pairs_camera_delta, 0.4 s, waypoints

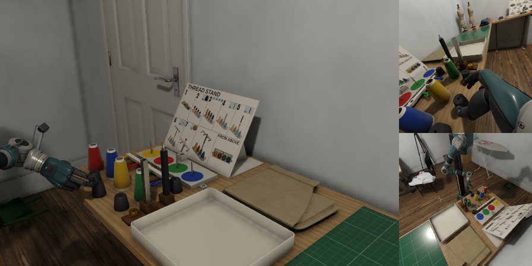R -364 145 1136, 62 37 69, 65 25 -72, 53, tips 15 13 124, 24 81 125, 6 81 125, -10 40 66, -21 39 60. Base. Camera 1384, -2 -94 -35

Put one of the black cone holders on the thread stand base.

position x=+18 y=+29 z=+27 rotation rx=+0.0 ry=+0.0 rz=+0.1 grip=-6 thumb thumb_x=+0 thumb_y=+4 thumb_z=+0 index index_x=+0 index_y=-4 index_z=+0 middle middle_x=+0 middle_y=-3 middle_z=+0 ring ring_x=+0 ring_y=-1 ring_z=+0 little little_x=+0 little_y=+0 little_z=+0 | base forward=+0 left=+0 turn_left=+0.0
